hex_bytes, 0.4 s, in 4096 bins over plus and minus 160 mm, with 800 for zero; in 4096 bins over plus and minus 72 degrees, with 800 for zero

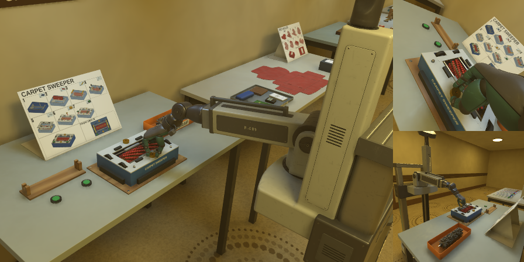R -115 828 1318, 0 100 -1, -98 1 22, 20, tips 15 30 122, 24 64 123, 5 65 122, -8 28 69, -16 30 59. Base. Camera 912, 4 48 88, 100 -8 0

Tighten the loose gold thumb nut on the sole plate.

8028017FA7F57FCCBCF2A8008008008008008008008008008028057E37F980A7EB800800800
